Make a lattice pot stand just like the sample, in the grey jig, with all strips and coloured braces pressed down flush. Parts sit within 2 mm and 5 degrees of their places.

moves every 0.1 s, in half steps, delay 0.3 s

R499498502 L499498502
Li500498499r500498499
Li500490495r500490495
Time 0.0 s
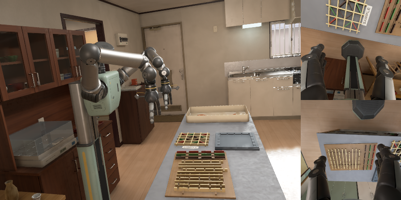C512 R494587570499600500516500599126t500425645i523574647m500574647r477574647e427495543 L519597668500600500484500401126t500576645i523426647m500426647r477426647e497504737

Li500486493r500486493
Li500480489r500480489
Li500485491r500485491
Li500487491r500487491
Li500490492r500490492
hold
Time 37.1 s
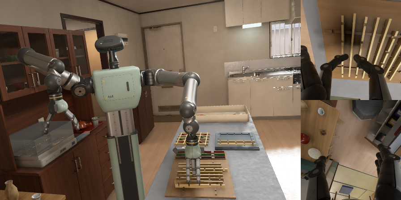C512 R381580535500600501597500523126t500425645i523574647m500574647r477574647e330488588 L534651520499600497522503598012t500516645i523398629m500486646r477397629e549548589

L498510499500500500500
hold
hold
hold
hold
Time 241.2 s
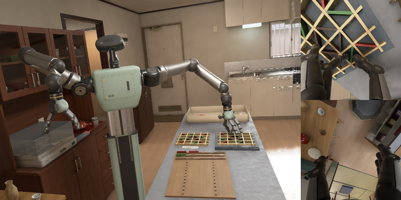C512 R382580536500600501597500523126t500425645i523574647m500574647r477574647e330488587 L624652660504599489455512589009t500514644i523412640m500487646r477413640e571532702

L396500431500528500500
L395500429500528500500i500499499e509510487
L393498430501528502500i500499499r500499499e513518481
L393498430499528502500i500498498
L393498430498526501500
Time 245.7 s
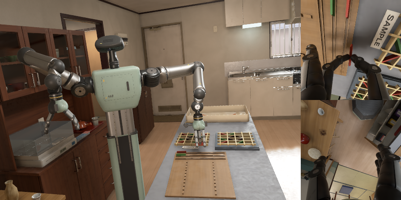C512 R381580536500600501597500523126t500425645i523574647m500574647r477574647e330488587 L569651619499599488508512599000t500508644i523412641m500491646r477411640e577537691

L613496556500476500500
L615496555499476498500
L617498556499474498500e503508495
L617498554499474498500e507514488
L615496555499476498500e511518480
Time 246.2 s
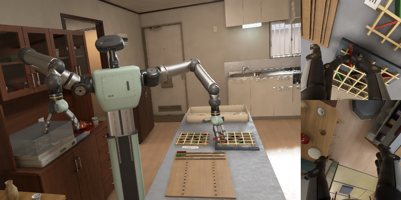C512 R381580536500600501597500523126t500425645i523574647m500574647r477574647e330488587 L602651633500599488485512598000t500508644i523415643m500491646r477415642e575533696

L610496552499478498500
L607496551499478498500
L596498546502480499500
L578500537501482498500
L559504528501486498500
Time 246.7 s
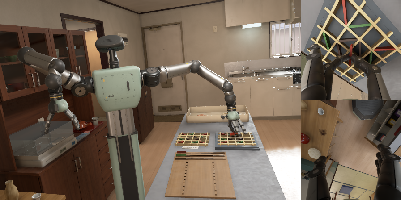C512 R382580536500600501597500523126t500425645i523574647m500574647r477574647e330488587 L634651648503599487463513592000t500508644i523416643m500491646r477415642e578538689

L537510520499492498500
L518512511499496498500
L506506505
hold
hold
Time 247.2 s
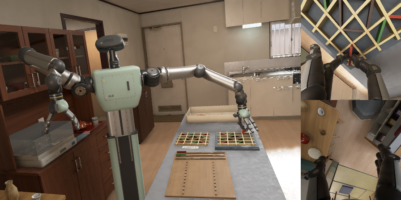C512 R382580536500600501597500523126t500425645i523574647m500574647r477574647e330488587 L651653656505599488452513587000t500508644i523416643m500491646r477415642e581545679

hold
hold
hold
hold
hold
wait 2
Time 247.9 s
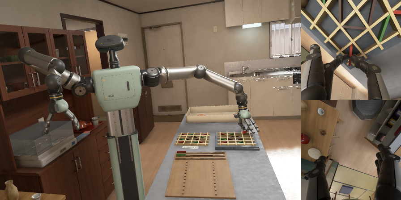C512 R382580536500600501597500523126t500425645i523574647m500574647r477574647e330488587 L652654656505599488452513587000t500508644i523416643m500491646r477415642e581545679

L497498503
hold
L496498501
L496498501
hold
L496498501501500502500
L499500502497500509500
L501504502492500515500
L501506502493500511500
L500508500
L499504502
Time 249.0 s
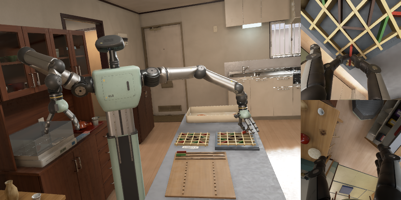C512 R381580536500600501597500523126t500425645i523574647m500574647r477574647e330488587 L652654656501599487451512586000t500508644i523416643m500491646r477415642e582549674

L499500504
L499502504501500498500
L498506501506500492500
L496506499505500490500
L496506499503500491500
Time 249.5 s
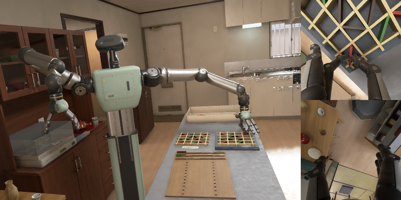C512 R381580536500600501597500523126t500425645i523574647m500574647r477574647e330488587 L652656656498599485451512586000t500508644i523416643m500491646r477415642e582551672

L494508500502500493500
L496508501
L498508501
L498510501
L496506501
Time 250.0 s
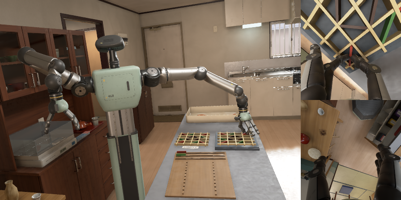C512 R381580536500600501597500523126t500425645i523574647m500574647r477574647e330488587 L652659656505599488452512587000t500508644i523416643m500491646r477415642e582548676

hold
L498498501
hold
hold
hold
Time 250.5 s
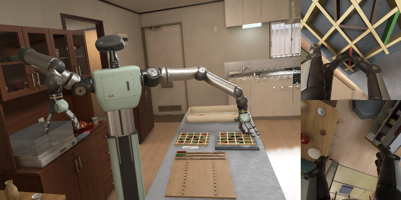C512 R382580536500600501597500523126t500425645i523574647m500574647r477574647e330488587 L652661656505599488452512587000t500508644i523416643m500491645r477415642e582549675

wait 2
L497496503t500489495i500497498m500519491
Lt500498499i500499500m500504499
L498496501t500501500m500499500
L498496501
Lt500500499m500500499
Lt500501499i500501501m500500499
Lt500504500i500497498m500498500r500497498
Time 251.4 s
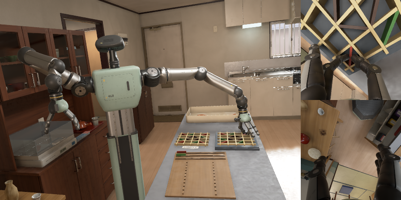C512 R382580536500600501597500523126t500425645i523574647m500574647r477574647e330488587 L652661656505599488452513587003t500510644i523415643m500489646r477415642e582548675

Lt500504500
Lm500498500
Li500491494m500499500r500493495
Lr500491494
L497488503i500491494
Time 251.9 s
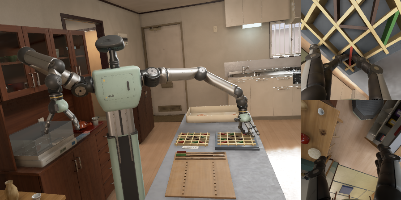C512 R382580536500600501597500523126t500425645i523574647m500574647r477574647e330488587 L652661656505599488452512587008t500513644i523415643m500487646r477413641e582548675

L497474503t500501501i500494495r500496497
L486460496500502500500i500494495r500497497
L469452488500506500500t500501501m500500501r500496496
L439460477500510500500i500495496r500494495
L408480465500514500500r500495496
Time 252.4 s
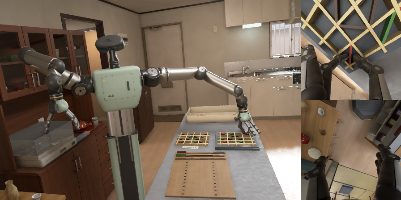C512 R382580536500600501597500523126t500425645i523574647m500574647r477574647e330488587 L652657656505599488452512587010t500514644i523407637m500487646r477404635e581545678

L390494456500518500500
L386498453500520500500i500496497r500499499
L381500451501520502500i500496497
L381500452501520502500i500496497e487490527
L383500452499520502500i500496496
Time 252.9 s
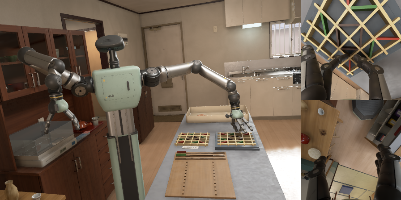C512 R381580536500600501597500523126t500425645i523574647m500574647r477574647e330488587 L630651647504599488463512592011t500515645i523405635m500486647r477398630e576534693

L384498454499520502500i500496496
L382500454500520500500
L383500452500518500500
L385498451501518502500
L381498452501520502500
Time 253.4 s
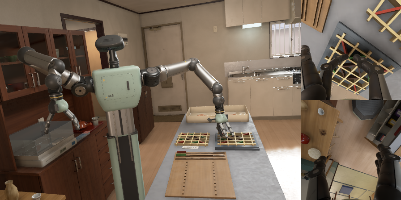C512 R382580536500600501597500523126t500425645i523574647m500574647r477574647e331488587 L598651634502599488481512597011t500515645i523399631m500486647r477398629e574532697

L381500452500520500500e517526468
L383500452498520501500e520538456
L386498453500520500500
L386500455500520500500
L390500456501518502500
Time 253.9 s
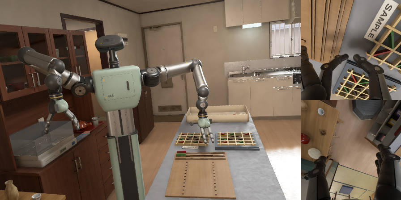C512 R381580536500600501597500523126t500425645i523574647m500574647r477574647e331488587 L566651620500599488499512599011t500515645i523398629m500486647r477398629e578538688

L404500460501516502500
L421504467500514500500
L434510476500510500500
L458514486500506500500
L477518494500504500500
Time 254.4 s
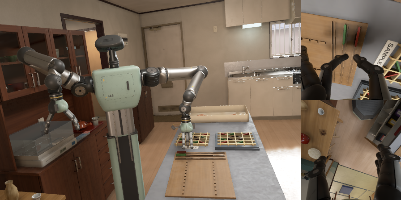C512 R381580536500600501597500523126t500425645i523574647m500574647r477574647e330488587 L537651608497599488516512598011t500515645i523398629m500486647r477398629e583550666

L491514498
hold
hold
hold
hold
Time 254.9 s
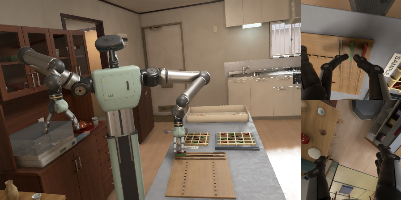C512 R381580536500600501597500523126t500425645i523574647m500574647r477574647e330488587 L529655605497599489520512597011t500515645i523398629m500486647r477398629e583555659

hold
L501498502
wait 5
L501518502498502501500
L502536501
L502532501
L500516500t500498500m500502500
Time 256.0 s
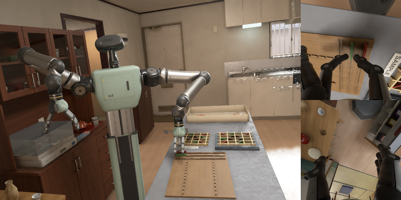C512 R381580536500600501597500523126t500425645i523574647m500574647r477574647e330488587 L529655605497599488521512597011t500515645i523398629m500486647r477398629e583555659

L499508502t500495500m500505500
Lt500495500m500505500
L498500501t500495500m500506500
Lt500494500m500506500
Lt500493497i500502502m500512495r500502501
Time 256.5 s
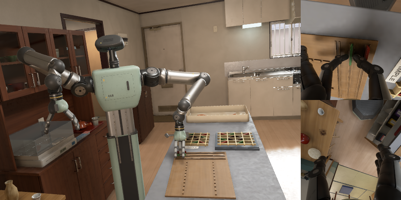C512 R381580536500600501597500523126t500425645i523574647m500574647r477574647e330488587 L530662605496599488521512597006t500513645i523398629m500489647r477398629e582557659

Lt500486492i500504504m500523487r500506505
Lt500480488i500506505m500531479r500506505
Li500506505m500530481r500506505
Lt500479489i500506505m500531481r500506505e498514507
Li500506505r500507505
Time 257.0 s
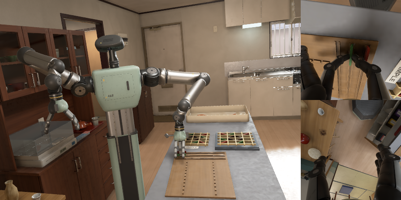C512 R381580536500600501597500523126t500425645i523574647m500574647r477574647e330488587 L530662605496599488521513597000t500510645i523399631m500492647r477401632e582557659

Lt500480490i500507505r500507504e497516509
Lr500507504
Lr500507504e496516507
Li500504502r500507504e497518511
Li500504503r500507504e495520510
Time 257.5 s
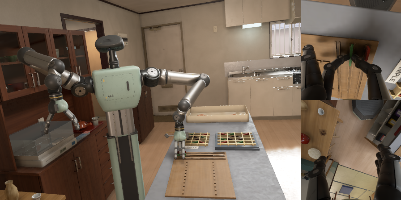C512 R381580536500600501597500523126t500425645i523574647m500574647r477574647e330488587 L530662605496599488521513597000t500509644i523409639m500492647r477411639e582560661

L499498502i500505503r500506503
Le495518510
Li500499499r500503501e493524512
Li500500499e493524511
Li500501500e493522511
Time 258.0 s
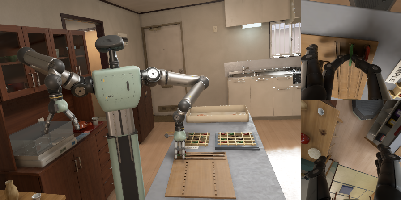C512 R381580536500600501597500523126t500425645i523574647m500574647r477574647e330488587 L530662605496599488521513597000t500509644i523415642m500492647r477420644e581564664

Li500503502e491524511
Li500505502e489528512
Le489528512
L499490502i500502501e492518509
L499476502i500502501
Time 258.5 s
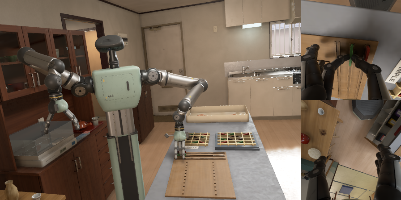C512 R381580536500600501597500523126t500425645i523574647m500574647r477574647e330488587 L530662605496599488521513597000t500509644i523417643m500492647r477422645e579570668

L507460504500508500500
L519448507500518500500
L537458512500534500500
L556476519502552499500
L565490522502562501500
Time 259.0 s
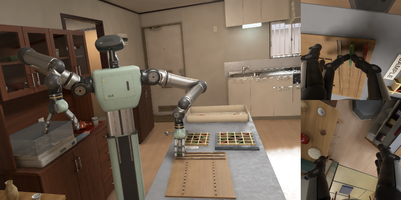C512 R381580536500600501597500523126t500425645i523574647m500574647r477574647e330488587 L531655605496599488525513596000t500509644i523422645m500492647r477422645e580566669

L568496523501566502500
L568498523500566500500
L568498523500566500500
L568498523501566502500
L568498523500566500500
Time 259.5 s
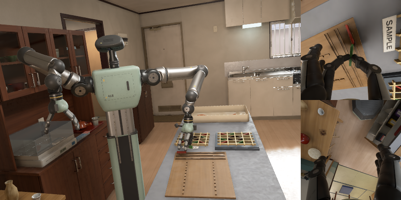C512 R381580536500600501597500523126t500425645i523574647m500574647r477574647e330488587 L547651611491599492570512570000t500509644i523422645m500492647r477422645e582538672

L568498523500566500500
L566498524502566499500
L568498523500566500500
L568498523500566500500
L568496523499568498500
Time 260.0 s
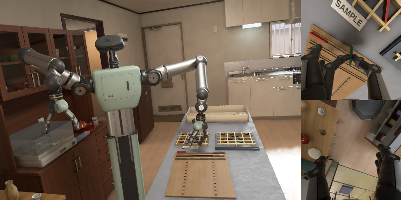C512 R381580536500600501597500523126t500425645i523574647m500574647r477574647e330488587 L566651616488599500598512515000t500509644i523422645m500492647r477422645e581528671

L566498524499568498500
L566498524502566499500
L564498525502566499500
L564496525500566500500
L566496524500566500500
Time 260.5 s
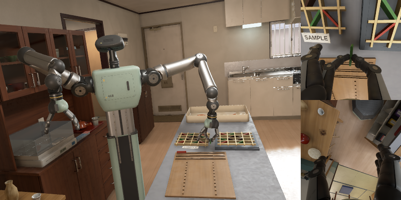C512 R381580536500600501597500523126t500425645i523574647m500574647r477574647e330488587 L585651623491599506588511454000t500509644i523422645m500492647r477422645e581524668

L566496524500566500500e499488475
L566496524499566498500
L565496522499566498500
L563496523500566500500
L566498524500566500500
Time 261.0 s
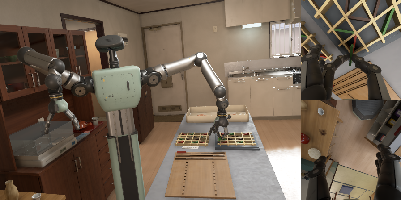C512 R382580536500600501597500523126t500425645i523574647m500574647r477574647e330488587 L604651629496599511544511411000t500509644i523422645m500492647r477422645e581521663

L566498524500566500500
L564496525500566500500
L563496523500566500500
L566496524500566500500
L566496526500566500500
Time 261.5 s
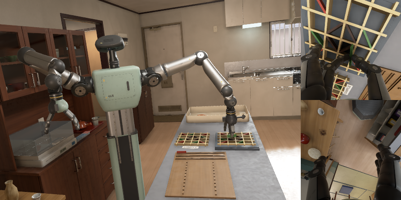C512 R382580536500600501597500523126t500425645i523574647m500574647r477574647e330488587 L623651635503599511482511402000t500509644i523422645m500492647r477422645e581521658

L561496523498562501500e501512477
L554496521498558501500e502516480
L545498518500548500500
L535504512499538498500
L524510510499526498500
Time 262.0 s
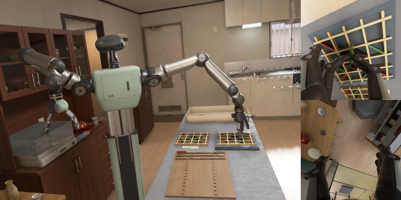C512 R382580536500600501597500523126t500425645i523574647m500574647r477574647e330488587 L641651641508600506429510430000t500509644i523422645m500492647r477422645e581524652

L513514509500514500500
L506510505
L499502502499502498500
hold
hold
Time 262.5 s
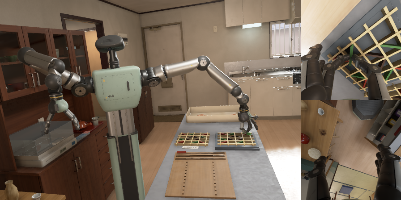C512 R382580536500600501597500523126t500425645i523574647m500574647r477574647e330488587 L649654644509600504413510451000t500509644i523422645m500492647r477422645e582530652

hold
hold
hold
hold
hold
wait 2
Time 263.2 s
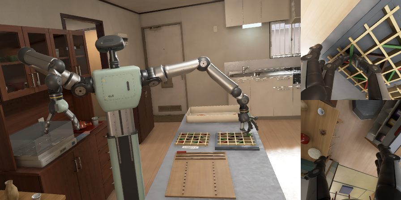C512 R382580536500600501597500523126t500425645i523574647m500574647r477574647e330488587 L649654644510599504413510452000t500509644i523422645m500492647r477422645e582530652

Lt500481490m500532480
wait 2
L495498504498500499500
L494502506493500496500
L490504509489500493500
L490506507492500494500
L495508504495500497500
L497508503498500499500
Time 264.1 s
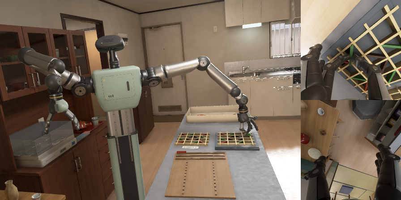C512 R382580536500600501597500523126t500425645i523574647m500574647r477574647e330488587 L648655644513599499413511451000t500509644i523422645m500492647r477422645e582528655

L495504504
L495500506502500499500
L499502502507500504500
L499504498510500505500
L499508498507500504500
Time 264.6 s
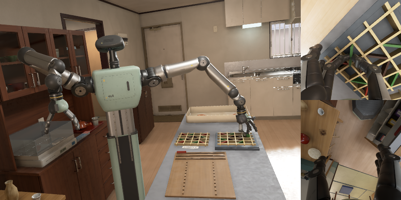C512 R382580536500600501597500523126t500425645i523574647m500574647r477574647e330488587 L647657645514599498414511451000t500509644i523422645m500492647r477422645e582529656

L499508498505500503500
L496508501505500503500
L496508501
L496508501
L499506502
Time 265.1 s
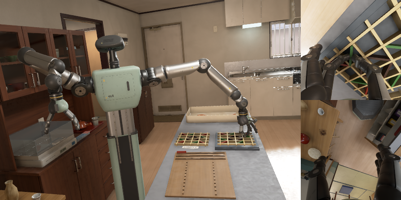C512 R382580536500600501597500523126t500425645i523574647m500574647r477574647e330488587 L647660645510599505413511452000t500509644i523422645m500492647r477422645e583534652

hold
L498498501
L498498501
hold
hold
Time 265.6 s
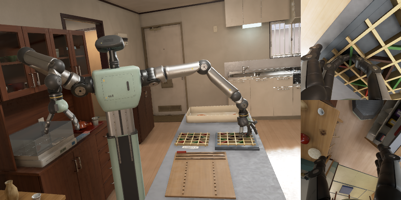C512 R381580536500600501597500523126t500425645i523574647m500574647r477574647e330488587 L647661644510599505413511452000t500509644i523422645m500492647r477422645e583535652

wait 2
Lt500482491m500530481
L498496501t500491496m500516492
Lt500501500m500501500
L499496502m500499500
L497496503
Lt500500499m500500499
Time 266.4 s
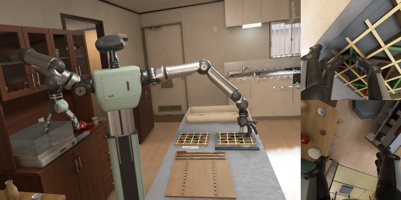C512 R382580536500600501597500523126t500425645i523574647m500574647r477574647e330488587 L647661644510599505413511452001t500510645i523422645m500491647r477422645e583535652

Lt500501499m500500499
Lt500505499m500497499
Lt500505500m500496500
Lt500505500
Lt500505501m500499500
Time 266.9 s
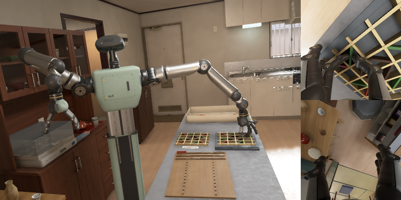C512 R382580536500600501597500523126t500425645i523574647m500574647r477574647e330488587 L647661644510599505413511452005t500512644i523422645m500489647r477422645e583535652

L496494501
L496484501
L494470500500498500500
L480454496500496500500i500497499m500499500r500497499
L462448491500492500500t500499500i500488494r500488494
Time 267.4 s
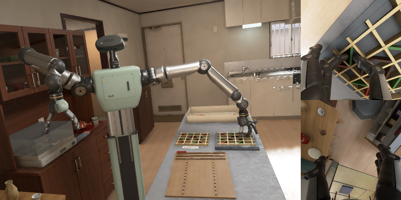C512 R382580536500600501597500523126t500425645i523574647m500574647r477574647e330488587 L648660644510599505413511452012t500516644i523422645m500486647r477422645e583534652

L428464484500486500500i500486492r500486492
L397484477500478500500i500487492r500486492
L381494473500474500500t500499501i500489492r500487491
L376498471501474502500i500489492r500490492
L378498470501476502500i500491493r500494495
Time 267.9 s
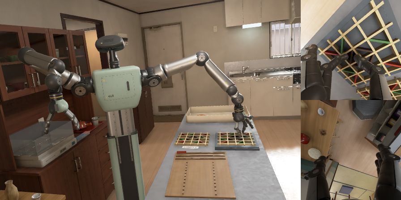C512 R381580536500600501597500523126t500425645i523574647m500574647r477574647e330488587 L633651640509599506419511442013t500516644i523409639m500486647r477409638e579518652

L378498468501476502500
L378498470499474502500r500497497
L378498470499474502500r500497497
L379500468501474502500
L378500468500474500500e501506483
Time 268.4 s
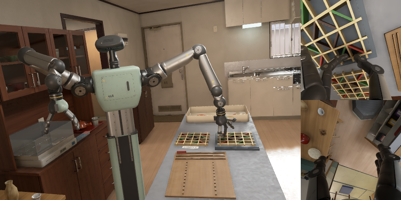C512 R382580536500600501597500523126t500425645i523574647m500574647r477574647e330488587 L599650632507599508436510424013t500516645i523398629m500486647r477399631e576509652

L376500469500474500500e504514478
L376498469499474502500e506524473
L378498470499476502500e505528461
L380500469498476501500e502530443
L389500471498476501500e493528427
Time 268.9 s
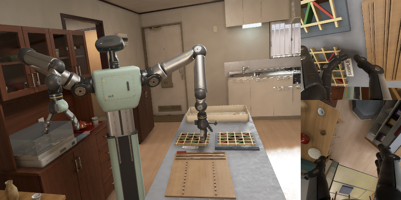C512 R381580536500600501597500523126t500425645i523574647m500574647r477574647e330488587 L565650623504600509456510411013t500516645i523398629m500486647r477398629e577511648

L403500475499478502500
L416506479499482502500
L439512485501488502500
L462516491501492502500
L482516497
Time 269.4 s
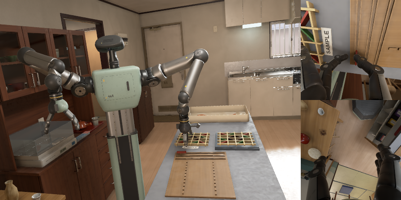C512 R381580536500600501597500523126t500425645i523574647m500574647r477574647e330488587 L537651615502600509475509404013t500516645i523398629m500486647r477398629e574518629

L494510500498498501500
hold
hold
L501498502
hold
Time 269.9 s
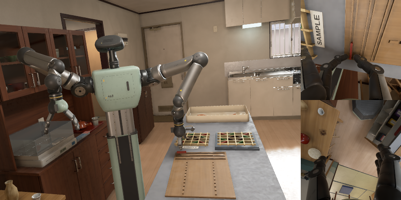C512 R381580536500600501597500523126t500425645i523574647m500574647r477574647e330488588 L531654614501600509479509403013t500516645i523398629m500486647r477398629e572521621

hold
L501500502
L502500501
hold
hold
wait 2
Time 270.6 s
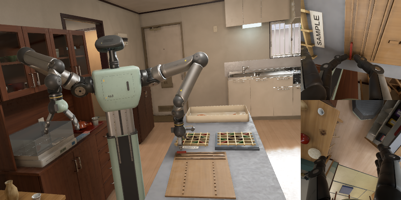C512 R381580536500600501597500523126t500425645i523574647m500574647r477574647e330488588 L532654614501600509479509403013t500516645i523398629m500486647r477398629e572521622

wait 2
L500514506
L499526511
L500526508
L501522502
L499518502
L499512502t500497500m500502500
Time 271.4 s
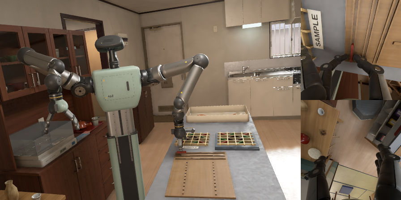C512 R381580536500600501597500523126t500425645i523574647m500574647r477574647e330488588 L532659615501600509479509403013t500516645i523398629m500486647r477398629e573525620

L501506502t500494500m500505500e491500484
L501504502e488496481
Lt500494500m500505500
Lt500494500m500505500
Lt500496498m500506497
